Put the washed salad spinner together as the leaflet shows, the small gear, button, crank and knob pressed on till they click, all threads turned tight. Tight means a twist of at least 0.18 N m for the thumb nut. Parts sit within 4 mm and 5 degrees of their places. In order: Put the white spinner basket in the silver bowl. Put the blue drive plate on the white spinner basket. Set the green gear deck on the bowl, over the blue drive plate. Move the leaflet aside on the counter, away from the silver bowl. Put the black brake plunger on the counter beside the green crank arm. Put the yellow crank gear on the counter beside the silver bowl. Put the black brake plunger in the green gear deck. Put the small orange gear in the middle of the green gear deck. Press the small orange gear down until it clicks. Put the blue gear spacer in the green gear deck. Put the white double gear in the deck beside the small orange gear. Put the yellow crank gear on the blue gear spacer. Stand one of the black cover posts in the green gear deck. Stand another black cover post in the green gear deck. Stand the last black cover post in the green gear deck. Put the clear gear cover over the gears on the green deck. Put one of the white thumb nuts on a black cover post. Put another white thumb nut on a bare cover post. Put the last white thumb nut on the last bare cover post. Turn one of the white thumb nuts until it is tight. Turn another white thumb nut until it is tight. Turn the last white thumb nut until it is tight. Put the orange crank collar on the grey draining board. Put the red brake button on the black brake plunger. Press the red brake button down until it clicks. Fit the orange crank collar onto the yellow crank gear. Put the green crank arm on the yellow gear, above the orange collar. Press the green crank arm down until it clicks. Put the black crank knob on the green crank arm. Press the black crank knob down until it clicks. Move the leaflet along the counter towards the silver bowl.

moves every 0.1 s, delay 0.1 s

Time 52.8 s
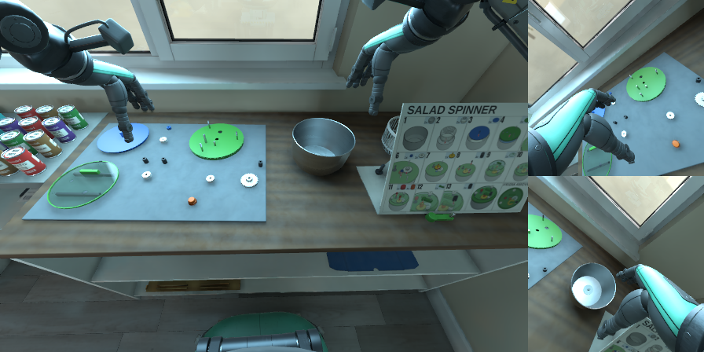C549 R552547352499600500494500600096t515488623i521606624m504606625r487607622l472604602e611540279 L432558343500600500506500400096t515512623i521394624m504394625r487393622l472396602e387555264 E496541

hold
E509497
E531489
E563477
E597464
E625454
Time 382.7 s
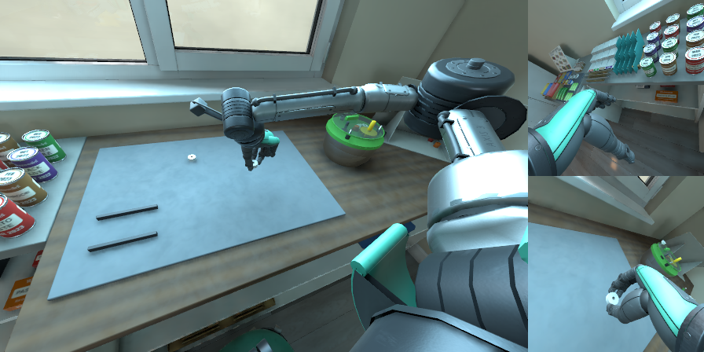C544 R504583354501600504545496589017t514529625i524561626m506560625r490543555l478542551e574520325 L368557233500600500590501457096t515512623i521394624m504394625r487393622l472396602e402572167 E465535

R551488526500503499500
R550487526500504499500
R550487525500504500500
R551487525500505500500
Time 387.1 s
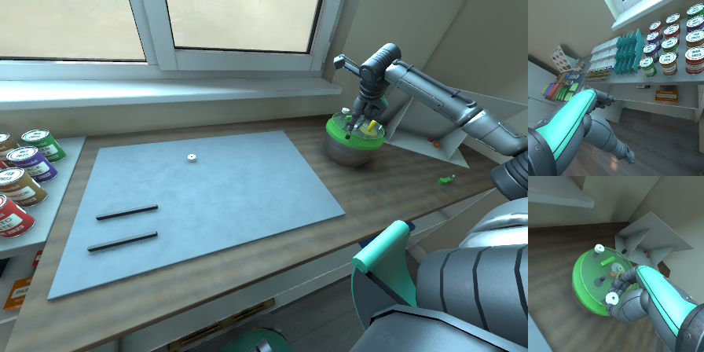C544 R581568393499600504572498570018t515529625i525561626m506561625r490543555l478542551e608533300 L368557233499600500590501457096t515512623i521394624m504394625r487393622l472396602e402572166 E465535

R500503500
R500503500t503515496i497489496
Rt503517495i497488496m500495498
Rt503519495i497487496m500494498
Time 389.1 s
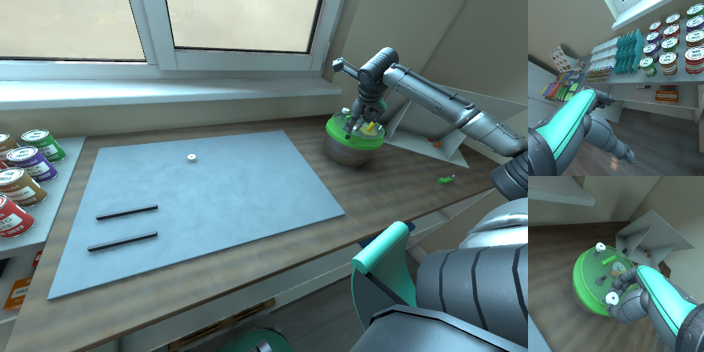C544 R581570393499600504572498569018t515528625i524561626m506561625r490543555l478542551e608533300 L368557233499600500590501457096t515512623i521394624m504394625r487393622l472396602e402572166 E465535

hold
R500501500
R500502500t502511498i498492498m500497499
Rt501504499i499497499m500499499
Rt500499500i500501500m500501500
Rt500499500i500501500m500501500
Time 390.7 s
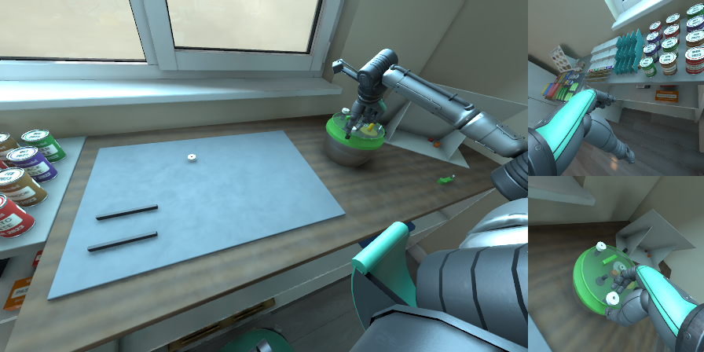C544 R581571393499600504572498570035t515522625i524572625m506571625r490540564l479539558e608533300 L368557233499600500590501457096t515512623i521394624m504394625r487393622l472396602e402572167 E465535

hold
R500498500t500498500i500502500m500502500
R500491500
R498484499
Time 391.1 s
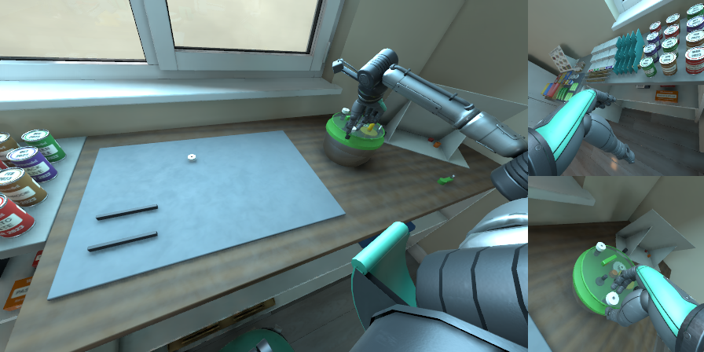C544 R581570393499600504572498569036t515521625i523572625m506572625r490540566l478539560e608533300 L368557233499600500590501457096t515512623i521394624m504394625r487393622l472396602e402572166 E465535

R489484498
R478489497500499500500
R465497496500498500500
R456503495500496500500
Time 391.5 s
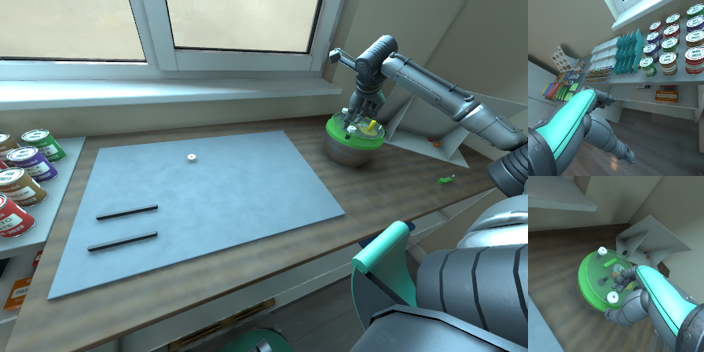C544 R575565392499600504571498570038t515520625i523573625m506573625r490540566l478539560e606532302 L368557233499600500590501457096t515512623i521394624m504394625r487393622l472396602e402572167 E465535

R450507494500495500500
R447509493500495500500
R445510493499494499500
R444511493499493499500e478490522
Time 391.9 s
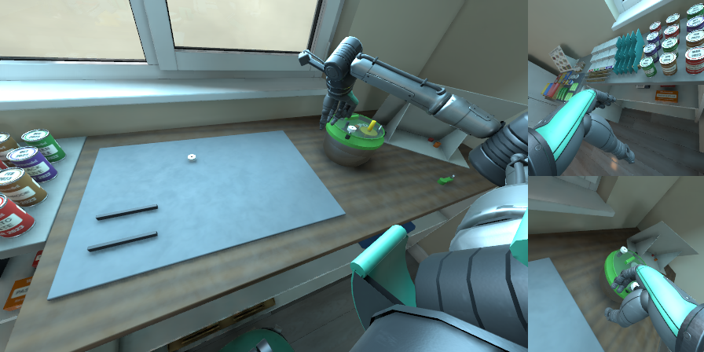C544 R554568389499600504566497575038t515520625i523573625m506573625r490540566l478539560e601530308 L368557233499600500590501457096t515512623i521394624m504394625r487393622l472396602e402572166 E465535

R444511493500492500500e476489520
R444510493500492500500
R444510492500492500500
R445510493500492500500
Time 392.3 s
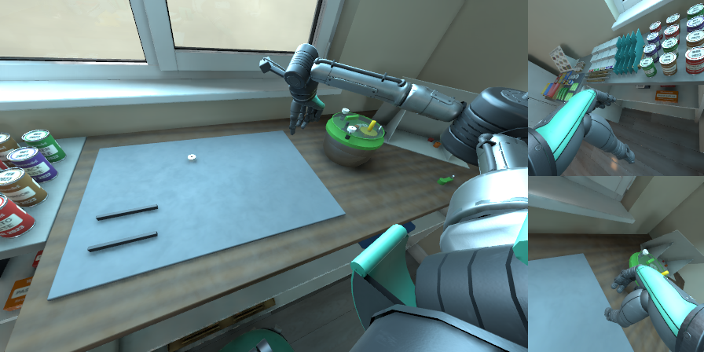C544 R530573386500600504558497582038t515520625i523573625m506573625r490540566l478539560e591526317 L368557233499600500590501457096t515512623i521394624m504394625r487393622l472396602e402572167 E465535

R445510493500491500500
R444511493500491499500e464495517
R444511493500492500500e460495516
R444510493500492500500e458497514
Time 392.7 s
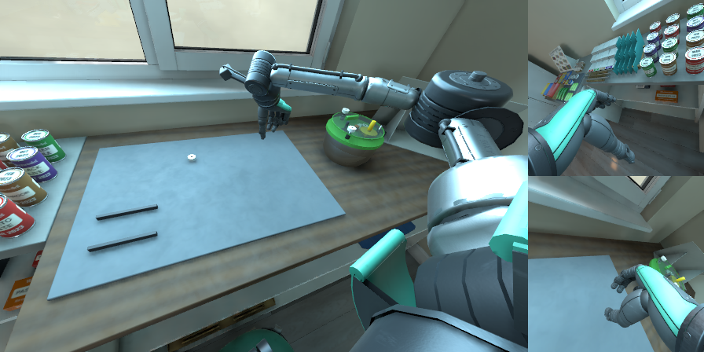C544 R507577383501600504547496588038t515520625i523573625m506573625r490540566l478539560e577524324 L368557233499600500590501457096t515512623i521394624m504394625r487393622l472396602e402572166 E465535

R445510493500492500500e459499511
R445510493501492500500e457501509
R445510493501493500500e454503507
R444511493500493500500e453504504
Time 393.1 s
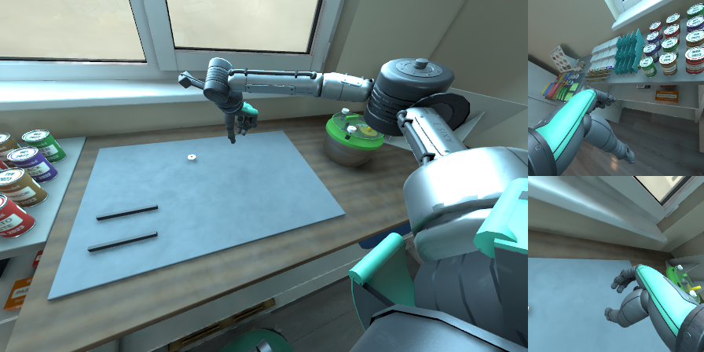C544 R484582380501600504537496593038t515520625i523573625m506573625r490540566l478539560e559523329 L368557233499600500590501457096t515512623i521394624m504394625r487393622l472396602e402572166 E465535

R445511494500494500500e452506501
R448511494501494500500e455505497
R455510494501495500500
R464510495501497500500
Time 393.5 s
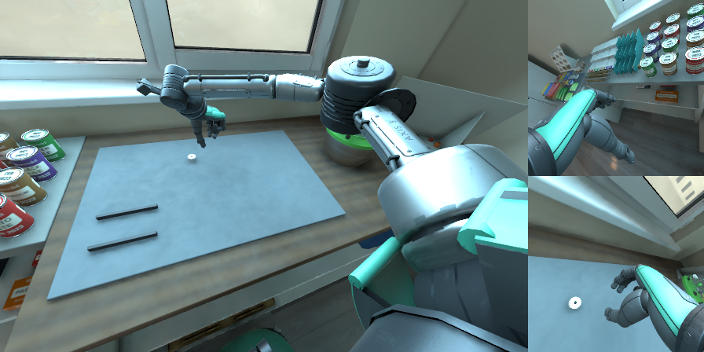C544 R462587377501600504529496596038t515520625i523573625m506573625r490540566l478539560e539525330 L368557233499600500590501457096t515512623i521394624m504394625r487393622l472396602e402572166 E465535

R474511496
R483511498
R492506500
R498502500
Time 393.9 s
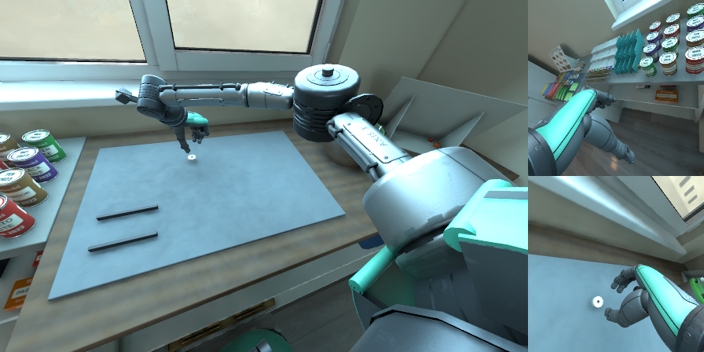C544 R452592376501600504528496596038t515520625i523573625m506573625r490540566l478539560e527529328 L368557233499600500590501457096t515512623i521394624m504394625r487393622l472396602e402572166 E465535

hold
R501499500500499500500
hold
hold
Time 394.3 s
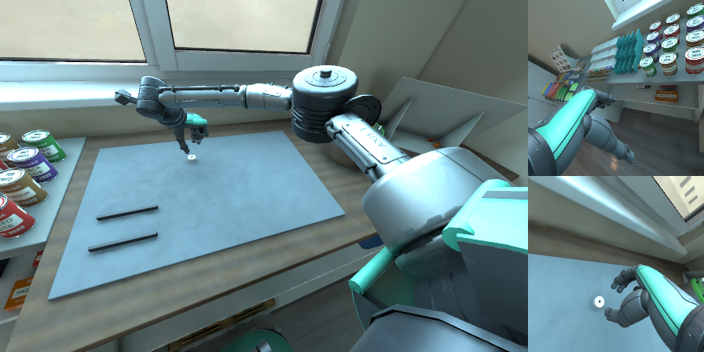C544 R452592376501600504527496596038t515520625i523573625m506573625r490540566l478539560e526529328 L368557233499600500590501457096t515512623i521394624m504394625r487393622l472396602e402572167 E465535

R498506500
R497514501
R496521501
R496523501
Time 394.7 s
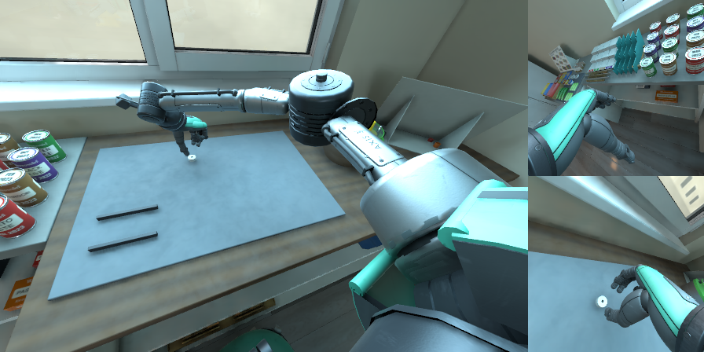C544 R451595376501600504527496596038t515520625i523573625m506573625r490540566l478539560e526531327 L368557233499600500590501457096t515512623i521394624m504394625r487393622l472396602e402572167 E465535

R497522500
R499519500
R500512500e497503499
R500507499
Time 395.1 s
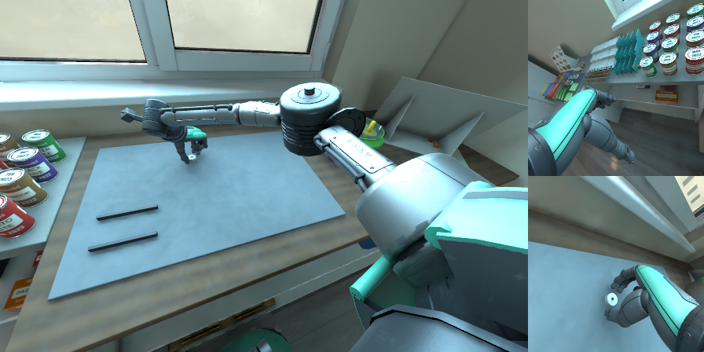C544 R450604376501600504527496596038t515520625i523573625m506573625r490540566l478539560e523535326 L368557233499600500590501457096t515512623i521394624m504394625r487393622l472396602e402572166 E465535

R500502500
hold
R500502500
hold
Rt501500500
R501501500
R501500500t501503500i500497500m500497500
Rt501505500i500495500m500495500
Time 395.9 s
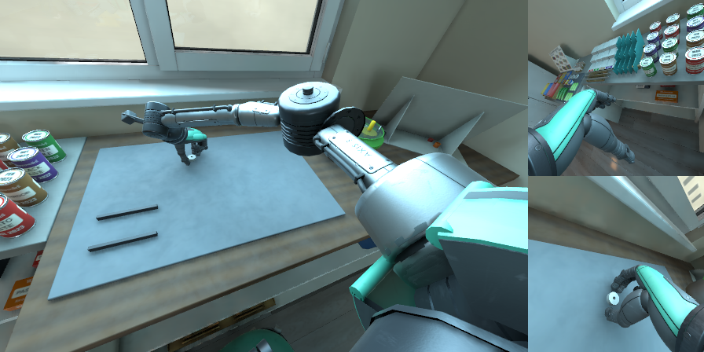C544 R450605376501600504527496596038t515520624i523573625m506573625r490540566l478539560e523535326 L368557233499600500590501457096t515512623i521394624m504394625r487393622l472396602e402572167 E465535

hold
Rt500505500i500495500m500495500
Rt500505500i500495500m500495500
Rt500505500i500495500m500495500
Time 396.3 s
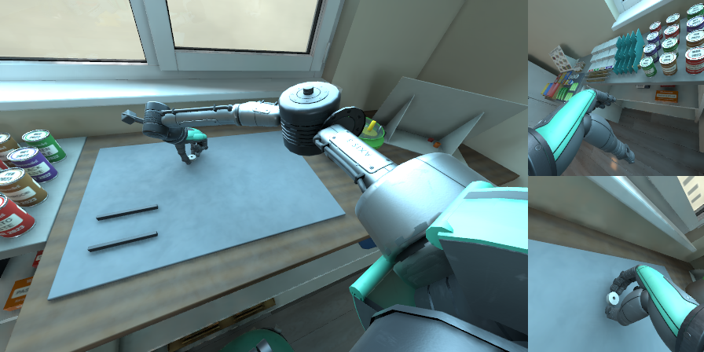C544 R450605376501600504527496596028t515524625i523568625m506567625r490540566l478539560e523535326 L368557233499600500590501457096t515512623i521394624m504394625r487393622l472396602e402572167 E465535

Rt500505500i500495500m500495500
Rt500505500i500495500m500495500
Rt500503500i500495500m500495500
Rt500505498i500498499m500499499
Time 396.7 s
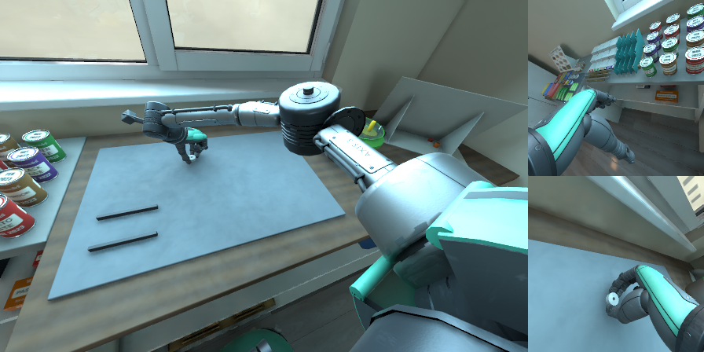C544 R450604376501600504527496596020t515527625i524563626m506562626r490540566l478539560e523535326 L368557233499600500590501457096t515512623i521394624m504394625r487393622l472396602e402572167 E465535

Rt501512497i499496499m500497498r500500498l501500498
Rt501518494i499494497m500494496r500500497
Rt502519494i499492497m500492496l501500497
R500497500i499491497m500491497r500500497
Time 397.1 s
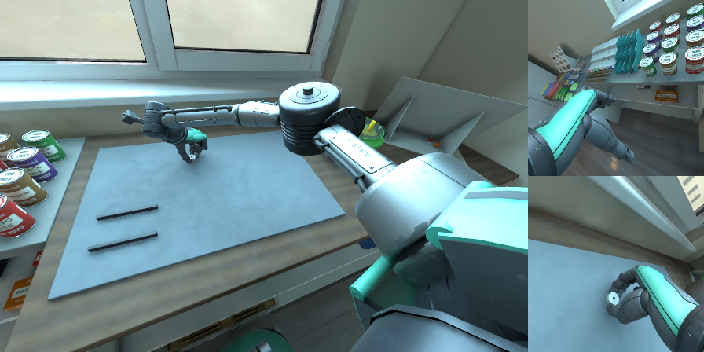C544 R450605376501600504527496596018t515530624i524562625m506562625r490540564l479539558e523535326 L368557233499600500590501457096t515512623i521394624m504394625r487393622l472396602e402572167 E465535

R500493500t501517495r500500497l501500498
R500488500l500500498
R500485499m499491496r500500497l500500498
R500483500
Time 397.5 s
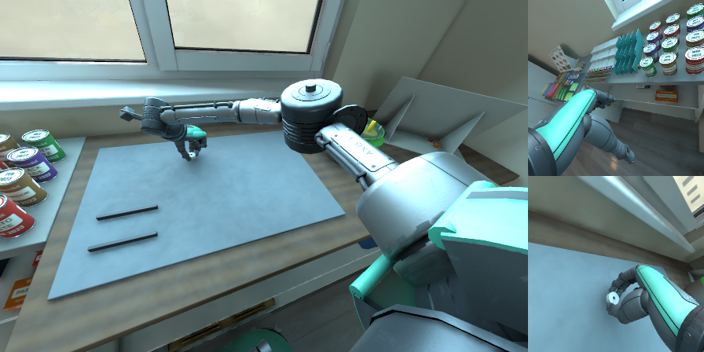C544 R450602376501600504527496596017t515530624i524562625m506562625r490540561l479539555e523534326 L368557233499600500590501457096t515512623i521394624m504394625r487393622l472396602e402572166 E465535

R500483500i498491497r500501497l500501498
R500489500
hold
Rr500501498l500501498
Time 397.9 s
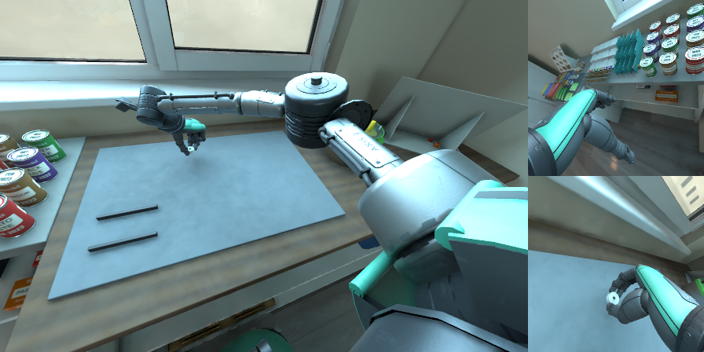C544 R450596376501600504527496596017t515530624i524562625m506561625r490540558l478540553e524532327 L368557233499600500590501457096t515512623i521394624m504394625r487393622l472396602e402572167 E465535

hold
R501499500
R506493501r500502499l500501499
R513487502
R524484504e525488507
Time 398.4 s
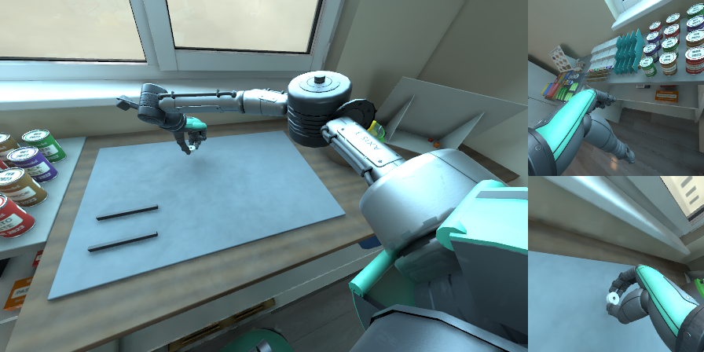C544 R451594377501600504527496596017t515530624i524562625m506561625r490542556l478542551e525531327 L368557233500600500590501457096t515512623i521394624m504394625r487393622l472396602e402572166 E465535

R533484505e534487507
R543483507e543488507
R550482509e550488504
R555485509
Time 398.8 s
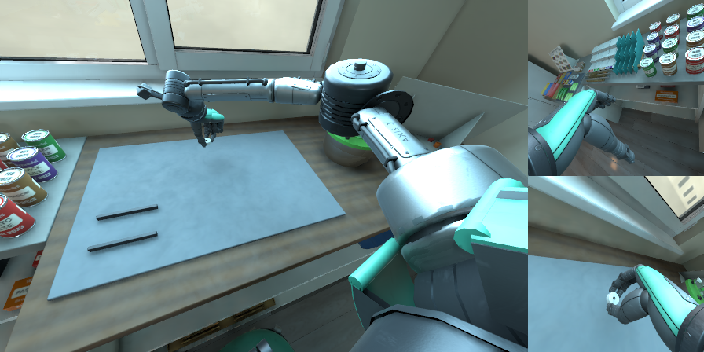C544 R466587379501600505527495596017t515530624i524562625m506561625r490543556l478542551e539526330 L368557233500600500590501457096t515512623i521394624m504394625r487393622l472396602e402572166 E465535

R555483510
R555484509
R555484509
R555484509e548497487
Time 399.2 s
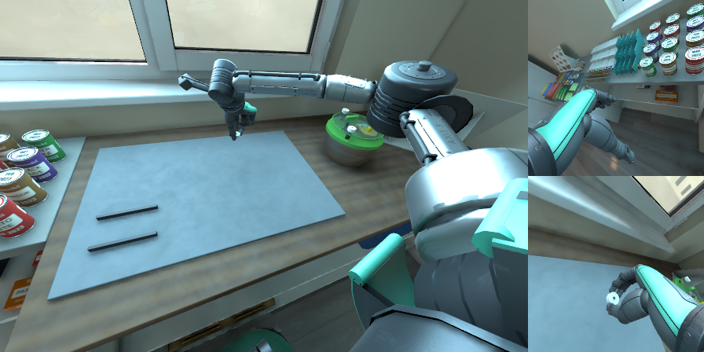C544 R489581383501600505527495596017t515530624i524562625m506561625r490543556l478542551e560524329 L368557233500600500590501457096t515512623i521394624m504394625r487393622l472396602e402572167 E465535

R555484510e544498485
R554484510499500500500e541500483
R554484509
R555483509
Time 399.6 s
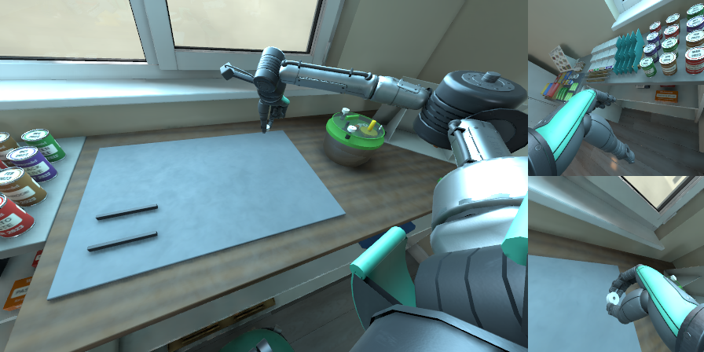C544 R511574388501600504527496596017t515530624i524562625m506561625r490543556l478542551e580523323 L368557233500600500590501457096t515512623i521394624m504394625r487393622l472396602e402572167 E465535

R555484509
R555484510
R555484510
R555484510
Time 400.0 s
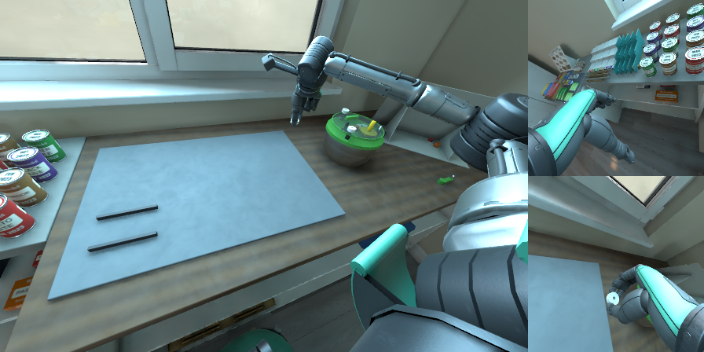C544 R534567392501600504527496596017t515530624i524562625m506561625r490543556l478542551e594527314 L368557233500600500590501457096t515512623i521394624m504394625r487393622l472396602e402572166 E465535

R554484509
R555484509
R555484509
R555484510
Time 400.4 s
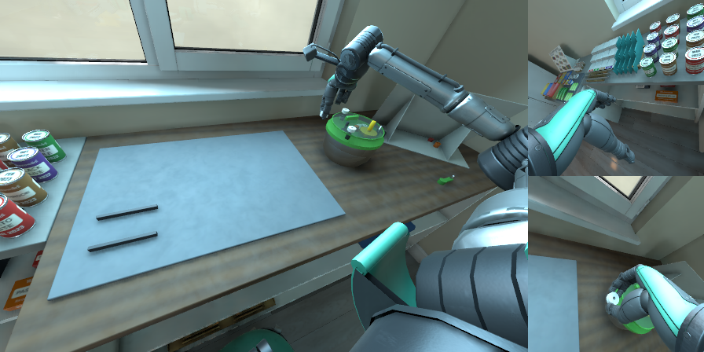C544 R557561396501600504527496596017t515530624i524562625m506561625r490543556l478542551e603530305 L368557233500600500590501457096t515512623i521394624m504394625r487393622l472396602e402572167 E465535

R555485510
R555487510
R556489510
R556492510e503504494
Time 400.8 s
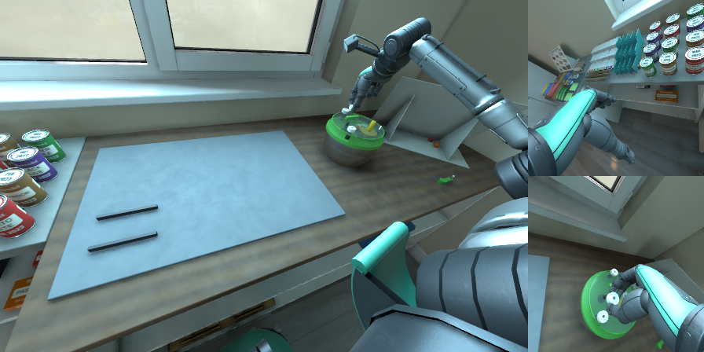C544 R580555400501600504527496596017t515530624i524562625m506561625r490543556l478542551e608532300 L368557233499600500590501457096t515512623i521394624m504394625r487393622l472396602e402572167 E465535

R556496509e502504496
R553502509e501503498
R548509508e501501498
R537518506e501502497
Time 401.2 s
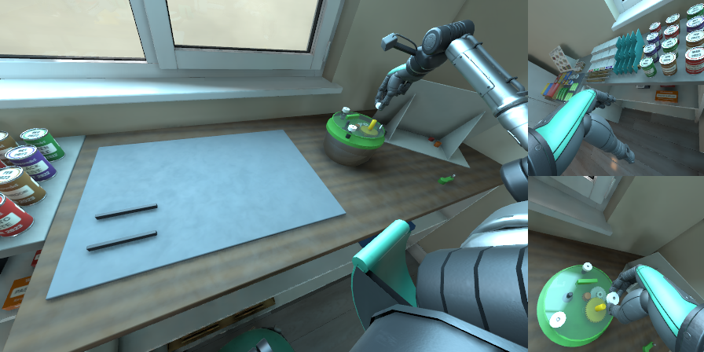C544 R603554404501600504527496596017t515530624i524562625m506561625r490543556l478542551e609533298 L368556233499600500590501457096t515512623i521394624m504394625r487393622l472396602e401571166 E465535

R526523504i498490497e501503497
R514522502e501504497
R505517501500500500500e500504497
R500510500
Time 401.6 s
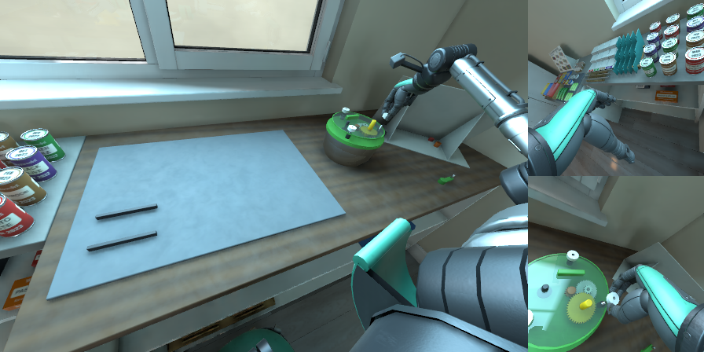C544 R612562406501600504527496596017t515530624i524562625m506561625r490543556l478542551e609534297 L368556233499600500590501457096t515512623i521394624m504394625r487393622l472396602e401572166 E465535

hold
hold
hold
R500503500
R501506499
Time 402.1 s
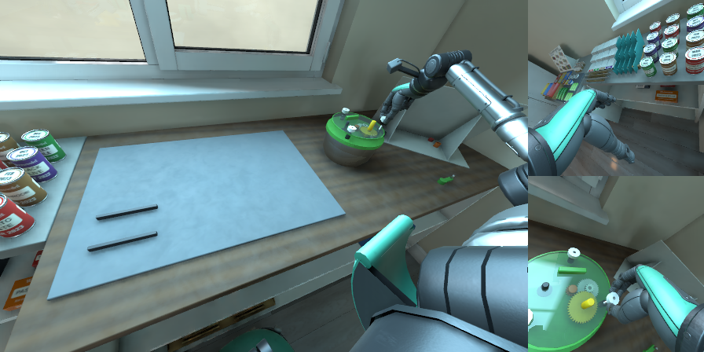C544 R612564406501600504527496596017t515530624i524562625m506561625r490543556l478542551e610535297 L368557233499600500590501457096t515512623i521394624m504394625r487393622l472396602e402572166 E465535

R501507499
R500507499
R500505500
R501504500
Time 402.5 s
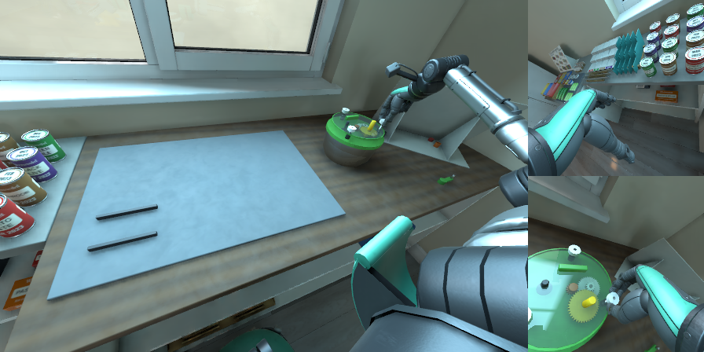C544 R612567406501600504527496596017t515530624i524562625m506561625r490543556l478542551e610535296 L368557233499600500590501457096t515512623i521394624m504394625r487393622l472396602e402572167 E465535

R501503501
R501503500
R500503500
R500503500
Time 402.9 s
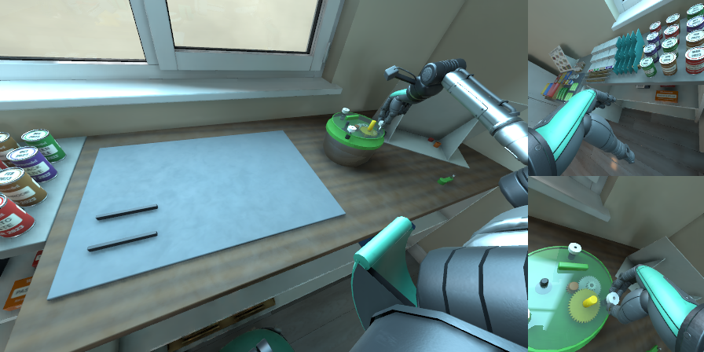C544 R613569406501600504527496596017t515530624i524562625m506561625r490543556l478542551e610535296 L368557233499600500590501457096t515512623i521394624m504394625r487393622l472396602e402572167 E465535

hold
hold
hold
R500501500
Rt501512497i498492498m500494498
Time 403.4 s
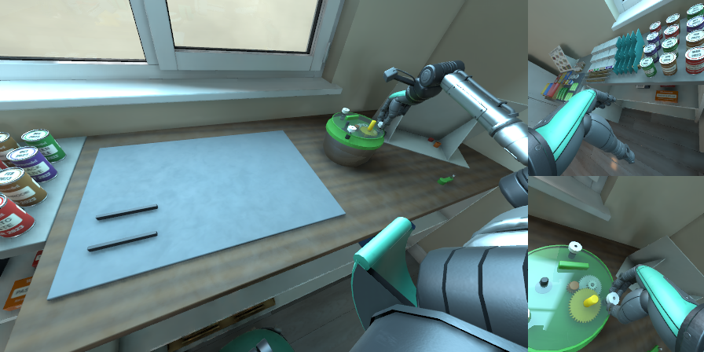C544 R613570406501600504527496596017t515530624i524562625m506561625r490543556l478542551e610536296 L368557233499600500590501457096t515512623i521394624m504394625r487393622l472396602e402572167 E465535

R500501499t500504499i499498499m500498499
Rt500499500i500501500m500501500
Rt500499500i500502500m500501500
Rt500498500i500502500m500502500
Rt500498500i500502500m500502500
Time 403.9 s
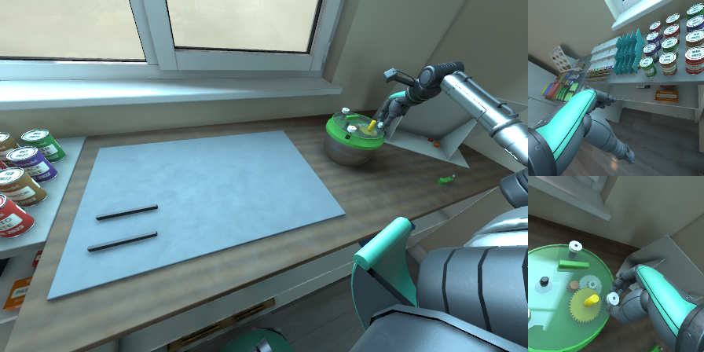C544 R613570406501600504527496596021t515528624i524564626m505563625r490543556l478542551e610536296 L368557233499600500590501457096t515512623i521394624m504394625r487393622l472396602e402572167 E465535

Rt500495500i500506500m500507500r500499501l500499501
Ri500507500m500509500r500499502l501498504
Rm501507500r500498506l500499503
Ri500502500m501503500r500499504l501498506
Rr500497504l500500503
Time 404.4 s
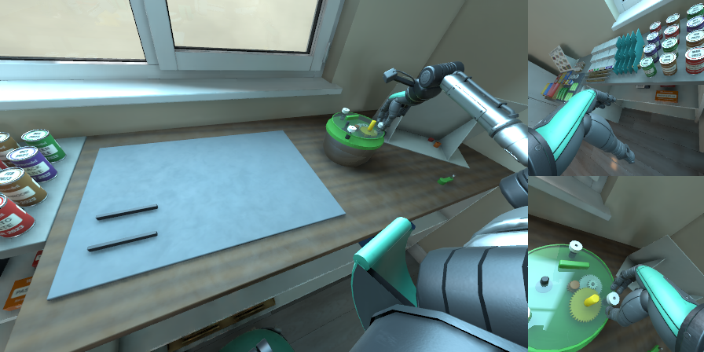C544 R613570406501600504527496596033t515523624i524571625m506571625r490542558l478540554e610536296 L368557233499600500590501457096t515512623i521394624m504394625r487393622l472396602e402572167 E465535

Rr500498503l500500503
Rr500499503l500500502
Rr500500502
Rr500501503l501499502
